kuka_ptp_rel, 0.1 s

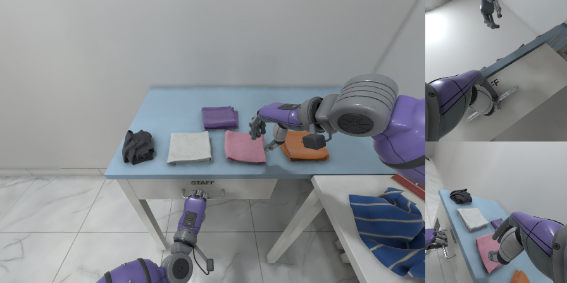R joints 87 58 -56 124 58 -60 28, 516 -125 971, 17 11 -98, 80 56 20, 27, tips 15 26 124, 21 67 125, 4 68 125, -13 68 122. L joints 42 26 -67 86 -88 -50 120, 501 26 717, 79 -19 -58, -56 13 -82, 0, tips 16 -43 123, 19 -54 125, 4 -47 123, -13 -48 121. Torso joints 397. Base. Head 0 43. Camera 182 0 1281, 73 0 -68, 0 -100 0

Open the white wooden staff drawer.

R: GRIP(26.2)
L: PTP_REL {A1 -0.36, A2 0.17, A3 -0.05, A4 0.43, A5 -0.10, A6 -0.22, A7 -0.19}
L: GRIP(0.5)
